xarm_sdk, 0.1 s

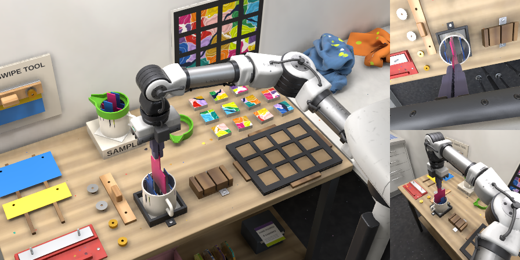R 566 475 1032, 1 0 -100, 15 -99 0, 2. Camera -417 731 2061, 69 -25 -68, -34 -94 1
arm.set_servo_cartesian([565.9, 474.9, 1032.2, 179.8, -0.4, 8.4])
arm.set_gripper_position(14)

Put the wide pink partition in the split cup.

arm.set_servo_cartesian([566.0, 475.0, 1004.0, 179.8, -0.3, 8.4])
arm.set_gripper_position(22)
